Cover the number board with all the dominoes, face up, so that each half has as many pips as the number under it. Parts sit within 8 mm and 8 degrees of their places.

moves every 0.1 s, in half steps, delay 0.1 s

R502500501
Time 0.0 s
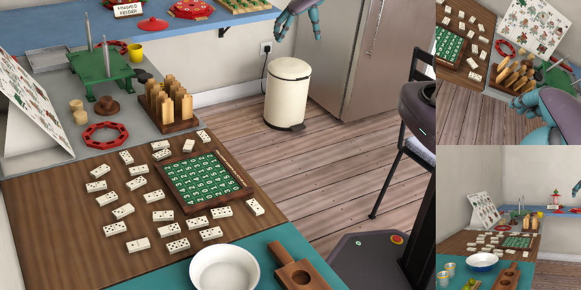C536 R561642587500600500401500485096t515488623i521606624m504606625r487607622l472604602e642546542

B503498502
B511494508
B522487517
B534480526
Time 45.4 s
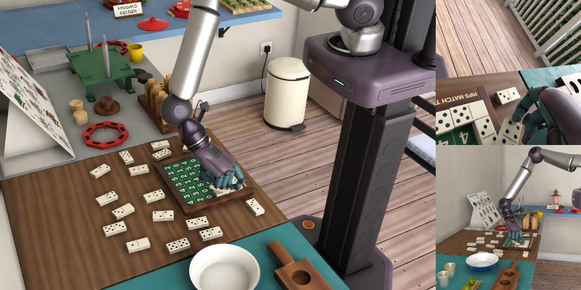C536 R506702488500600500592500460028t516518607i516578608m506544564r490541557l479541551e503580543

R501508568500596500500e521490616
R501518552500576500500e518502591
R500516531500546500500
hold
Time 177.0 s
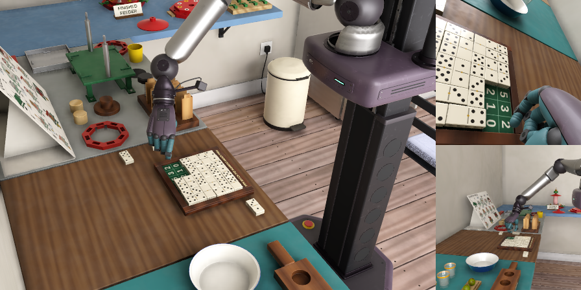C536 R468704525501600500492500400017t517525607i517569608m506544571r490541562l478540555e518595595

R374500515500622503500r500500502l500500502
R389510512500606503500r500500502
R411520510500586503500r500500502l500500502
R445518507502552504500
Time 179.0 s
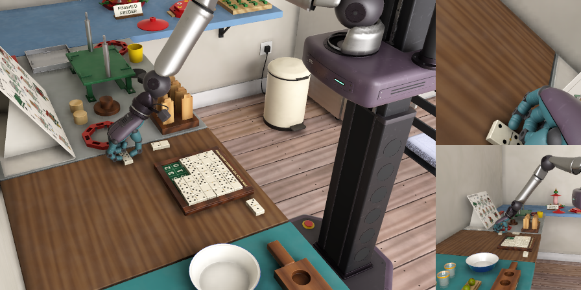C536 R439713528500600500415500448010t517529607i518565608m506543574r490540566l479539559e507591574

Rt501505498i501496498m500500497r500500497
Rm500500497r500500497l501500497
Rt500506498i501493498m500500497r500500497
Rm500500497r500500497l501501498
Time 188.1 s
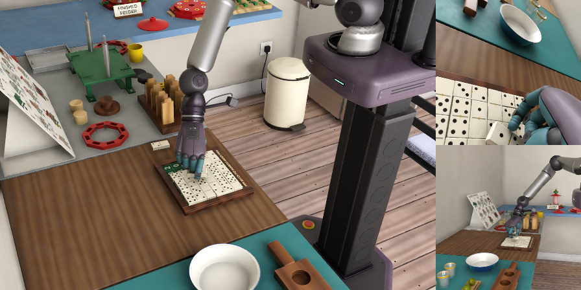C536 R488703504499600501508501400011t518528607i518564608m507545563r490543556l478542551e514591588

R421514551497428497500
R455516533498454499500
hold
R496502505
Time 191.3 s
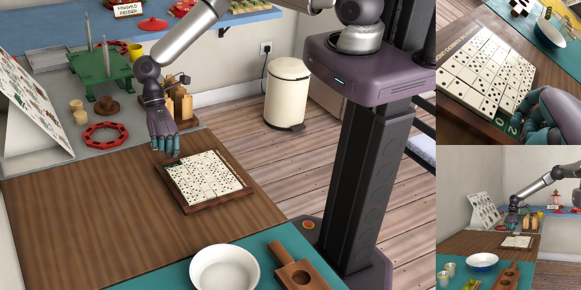C536 R469704528500600500543500410017t517524607i517570607m507543572r490541561l478540556e516606593

R462522583500508500500r500500502l500500502
R480522549r500500501
R492512522
hold
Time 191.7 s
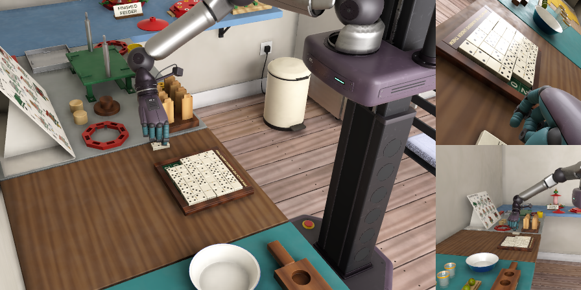C536 R462707544500600500538500407017t517525607i517569607m507544574r490540566l478539559e519611596

hold
hold
R500510500
R498522499
R498528499
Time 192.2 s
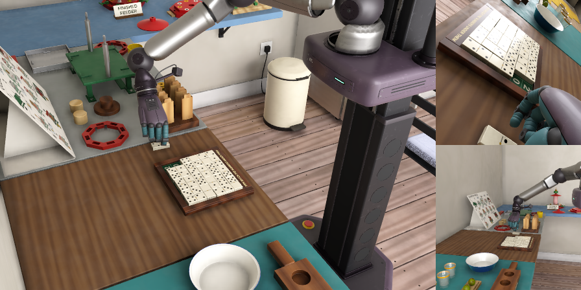C536 R462708544500600500538500407017t517525607i517569607m507544574r490540566l478539559e519611596

R500524500
R503514500
Rt500505499i501495500
hold
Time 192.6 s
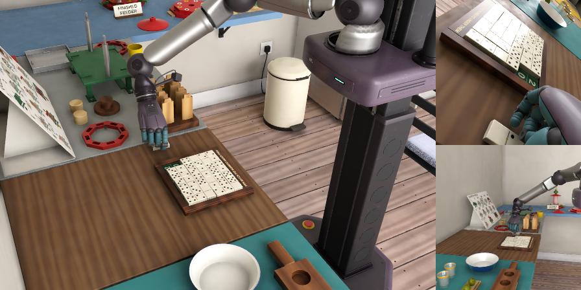C536 R462712545500600500538500407017t517525607i517569607m507544574r490540566l478539559e518615594

Ri500495500
R503498500t500502500i500495500
Rt500498500i500499500
Rt500501499i501497498m500500499r500500499l501500499
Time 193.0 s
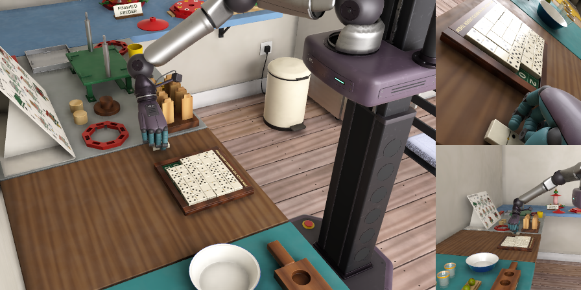C536 R462712544500600500538500407011t517529607i517564608m507544574r490540566l478539559e518615594

Rt500504498i501496497m500500497r500500497l501500497
Ri501495498
R503496500t501506498i501493498m500500497r500500497l501500497
R504478498m500500497r500500497l501500498
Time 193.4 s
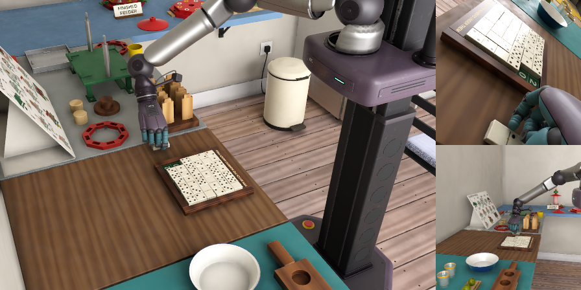C536 R462712545500600500538500407010t517529606i518564608m507544571r490540563l479539557e518615594

R504458495m500500497l500500498
R509442479502498501500t500506497m500500497r500500497l500500498
R518444460502496501500
R529460433500494500500m500500497r500501497l500501498
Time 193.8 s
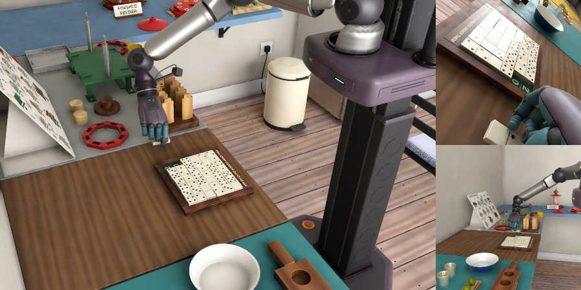C536 R462706543500600500538501408010t518529607i518564608m507544567r490540560l479539554e518610596

R536480413500492500500e490482487
R542494400498492499500m500500497l500501498
R540500398499492502500m500501498r499501498
R537510411499492502500
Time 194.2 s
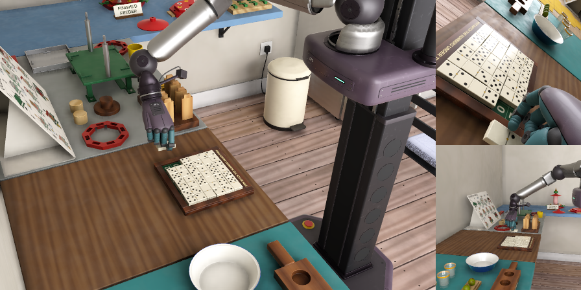C536 R468702528500600500542500409010t518529607i518564608m507544564r490541557l479541552e517606594

R529516431
R519516458r500502499l500501499
hold
hold
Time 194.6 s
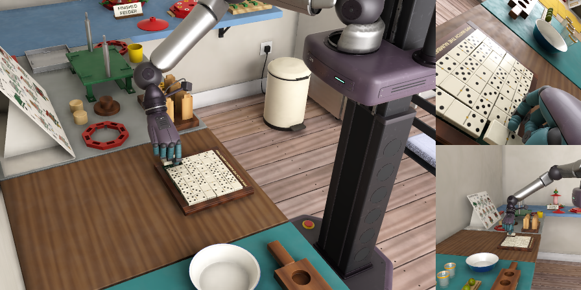C536 R472705517499600500545501411011t518529607i518564608m507545563r490542556l478541551e514606589

hold
R500504500498498499500
R499508502
R500512500
R500512500501498498500
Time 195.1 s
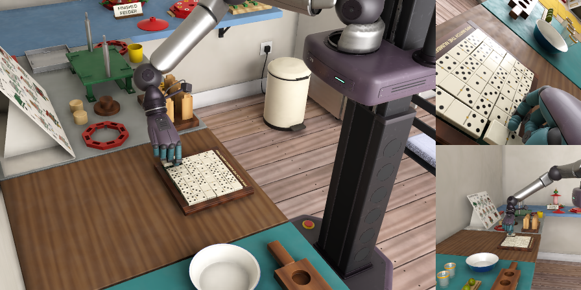C536 R472706517500600500546500411011t518529607i518564608m507545563r490543556l478542551e513607589

R506508499
R510504498
R510504498
R507506498
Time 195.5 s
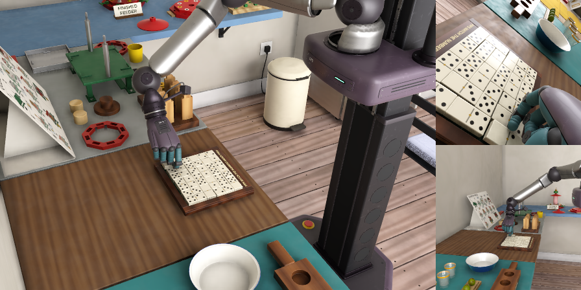C536 R473708517501600500546500411011t518529607i518564608m507545563r490543556l478542551e513609588

R503506500
Rt500504498i501494497
Rt500501499i500498499
Rt500499500i500501500
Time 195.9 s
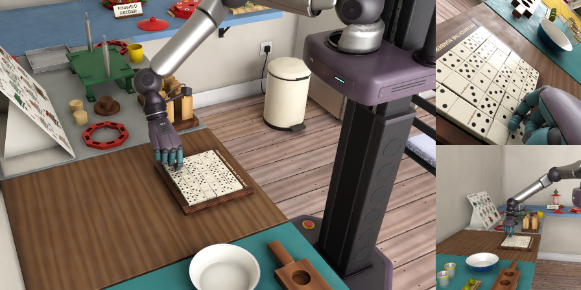C536 R473708517501600500546500411011t518529607i518564608m507545563r490543556l478542551e513609588

Rt500496501i500503500
hold
Rt500498500
hold
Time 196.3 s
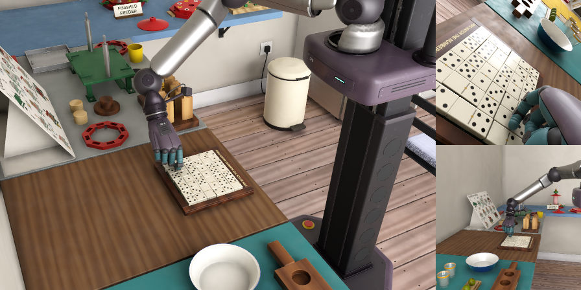C536 R473709517501600500546500411015t518525607i518566608m507545563r490543556l478542551e513609588

Rt500501499i499502501
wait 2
R503486500i500502501
R504472501500502503500t499495500i499509501m500500502r500499501l500499501
R513454506500518503500t498487506i498519508m500499506r500499502l501497503
R525442513500536503500t496484510i498517509m500498507r500498506l500499504
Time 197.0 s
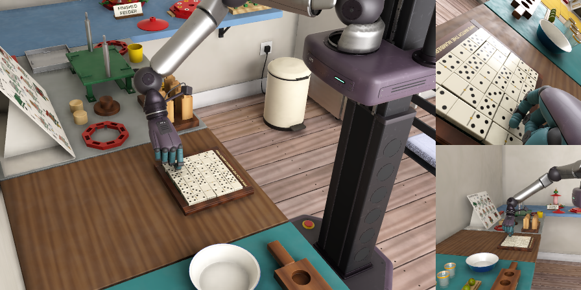C536 R473707517500600500546500411017t518525607i517570609m507545564r490543556l478541551e513608588

R542422522500560503500t497488509i499510507m500499507r500499504l500499503
R554404526500578503500m500500505r500497504l501500505
R562390528499590504500t500498502i500499501r500499505l501499504
R565390528500590503500m500501502l501500504
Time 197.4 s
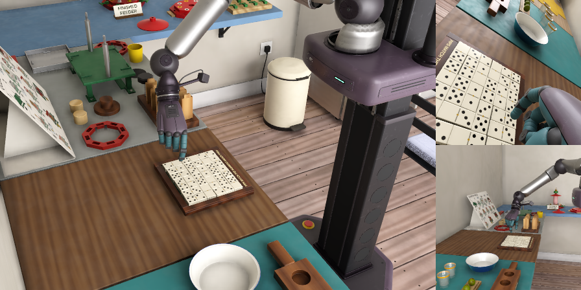C536 R479695520498600501519501402041t514509617i515586618m507543572r490541561l478539555e521593599

R559404523500580503500r500501503l500500502
R546424517502564501500
R528454510500540500500r500500501
R513478506500518500500
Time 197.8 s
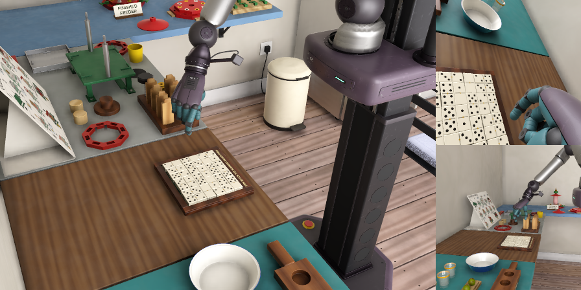C536 R488678524497600503470502405041t515509618i515586618m507544574r490540565l479539559e533564601

hold
hold
hold
hold
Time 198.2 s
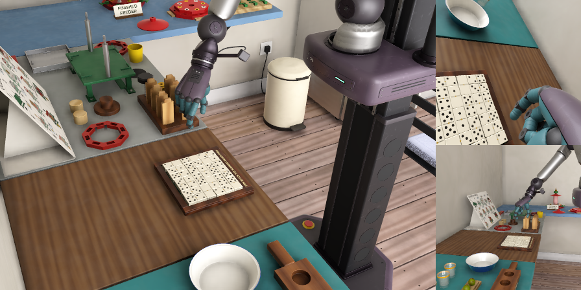C536 R490675525497600503462502407041t515509618i515585618m507544574r490540566l479539559e535559599

hold
hold
hold
hold
